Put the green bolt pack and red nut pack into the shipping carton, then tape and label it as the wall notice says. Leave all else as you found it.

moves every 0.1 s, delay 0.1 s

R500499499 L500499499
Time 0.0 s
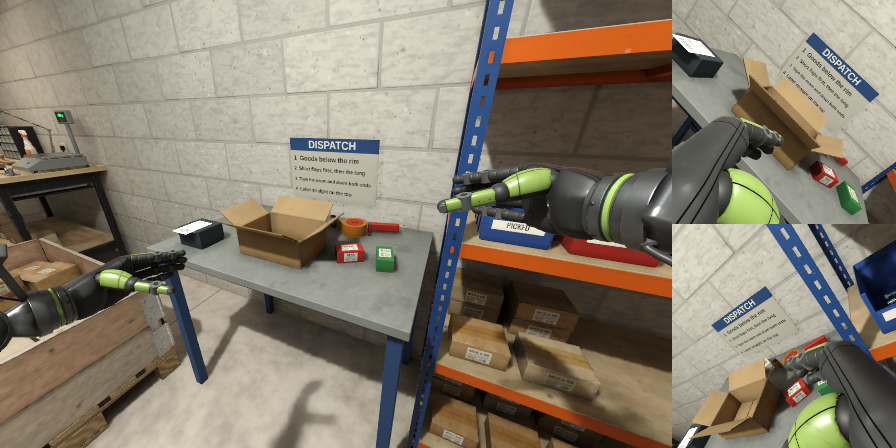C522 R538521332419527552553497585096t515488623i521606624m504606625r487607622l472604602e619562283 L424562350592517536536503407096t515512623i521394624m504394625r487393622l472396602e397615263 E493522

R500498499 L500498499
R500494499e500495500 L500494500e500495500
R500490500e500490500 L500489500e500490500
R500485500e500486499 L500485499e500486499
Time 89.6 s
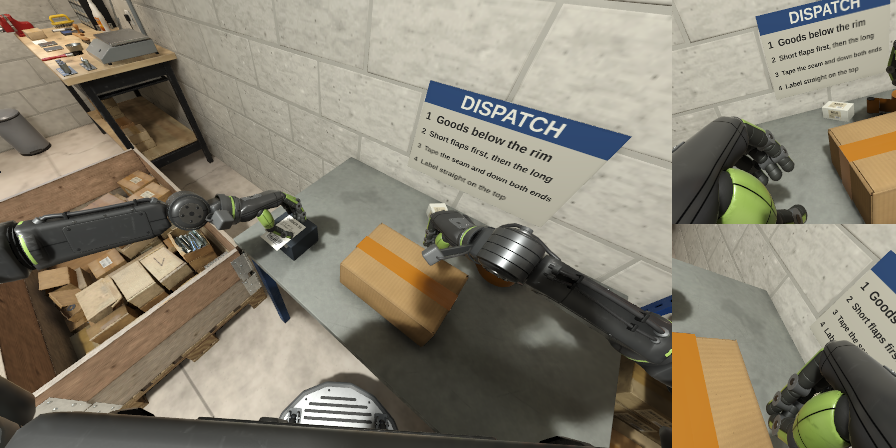C550 R553618337497598521489479597000t514539623i522548625m504549625r487551622l472553609e619589258 L473613345556583496446533423032t515477625i521429625m504430625r488429622l473427609e376563281 E503550

L470523495510498499500
L475520496510498499500
L479519496511498499500
L479519496511498499500
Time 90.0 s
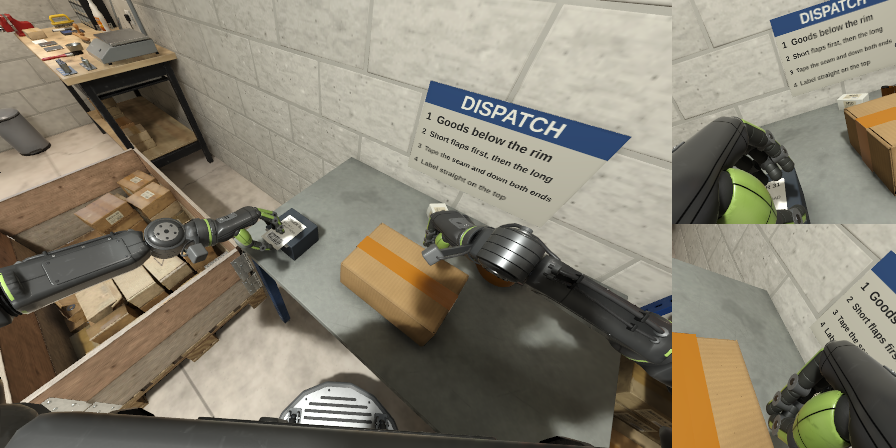C550 R553618337497598521489479597000t514539623i522548625m504549625r487551622l472553609e619589258 L459623344558581509449545426032t515477625i521429625m504430625r488429622l473427609e372573268 E503550

Rt501504499 L480519496512497498500
L481519497514496498500
L481520497516496497500
L481521498518496497500
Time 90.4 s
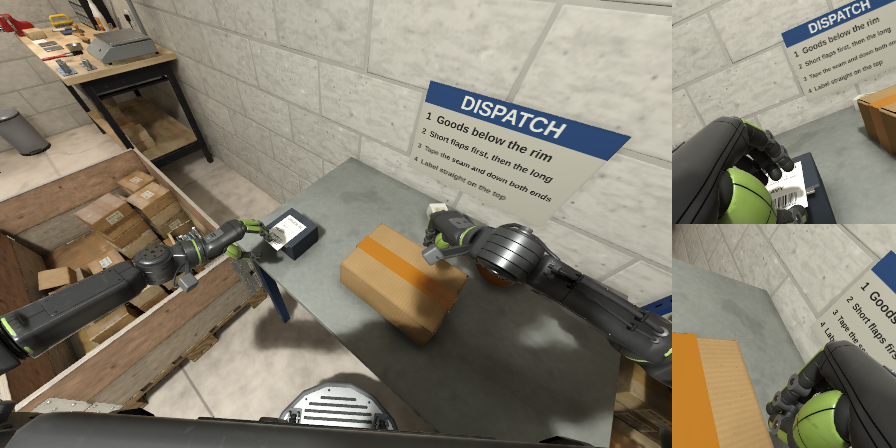C550 R553618337497598521489479597000t514539623i522548625m504549625r487551622l472553609e619589258 L451631344559576526454559433032t515477625i521429625m504430625r488429622l473427609e374587254 E503550

L483522500521494497500
L486521501524493496500e554559469
L492517501522493496500e558552479
L498512501518494497500e549537490
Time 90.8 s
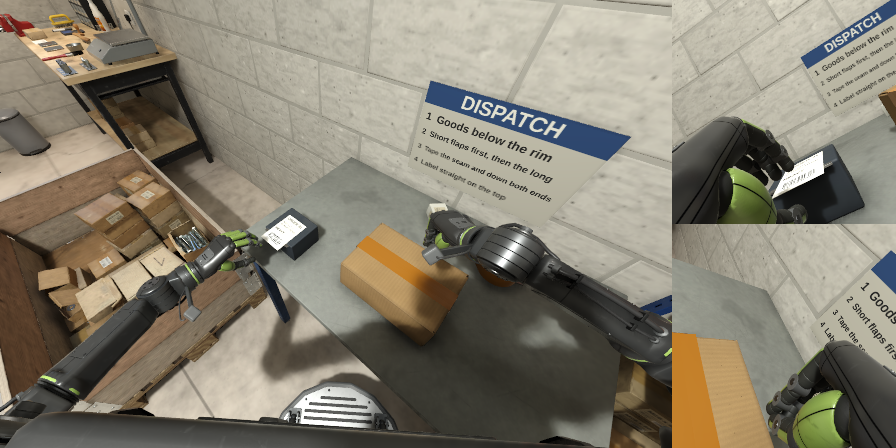C550 R553618337497598521489479597000t514539623i522548625m504549625r487551622l472553609e619589259 L443640346560560553463579451032t515477625i521429625m504430625r488429622l473427609e390610240 E503550

L501505501510497499500e528518498
Le510506501
L500499500501500500500
hold
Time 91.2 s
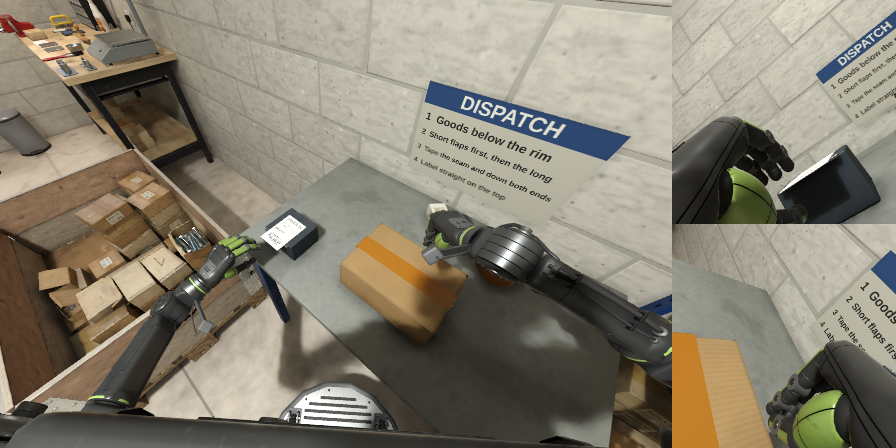C550 R553618337497598521489479597000t514539623i522548625m504549625r487551622l472553609e618590259 L442643347558549565468587463032t515477625i521429625m504430625r488429622l473427609e404620237 E503550

hold
hold
hold
L501498499
hold
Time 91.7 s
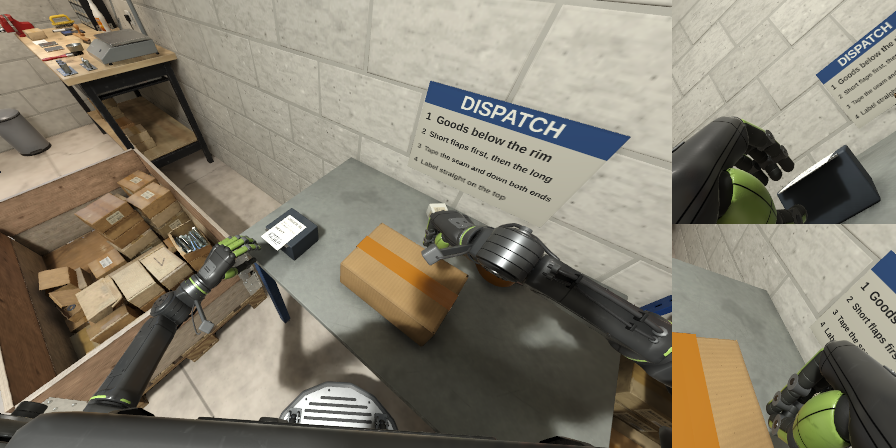C550 R553618337497598521489479597000t514539623i522548625m504549625r487551622l472553609e619590259 L442643347558548566468588464032t515477625i521429625m504430625r488429622l473427609e404620238 E503550

Rt500503499
hold
hold
L509499508
L517498516t500496500i500504500m500504500r500504500l500504500e514508514
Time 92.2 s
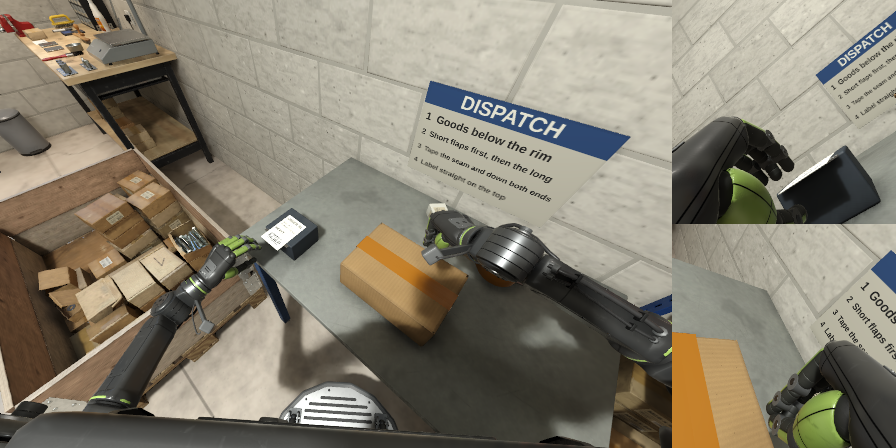C550 R553618337497598521489479597000t514539623i522548625m504549625r487551622l472553609e619590259 L443643347558548565468587464032t515477625i521429625m504430625r488429622l473427609e404620237 E503550

L520498520t501494499i499502500m500502500
L517499519500499500500t500497500i500504500m500503500
L514499515t501494499
L510499510t500501500i500499500
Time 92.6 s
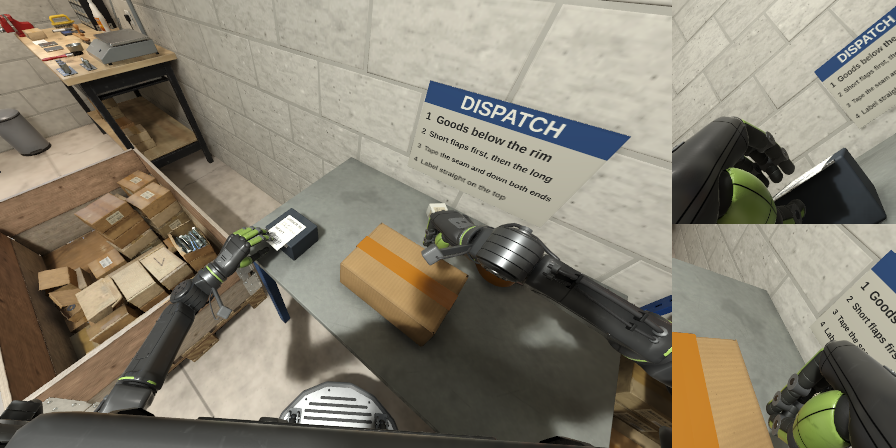C550 R553618337497598521489479597000t514539623i522548625m504549625r487551622l472553609e618589259 L450642355558548566468588464024t515472624i521433625m504433625r488433622l473431609e410623244 E503550

L505498505t500501500i500501500
hold
L500499499i500501500
Lt500496500i500505500m500505500r500505500l500505500
hold
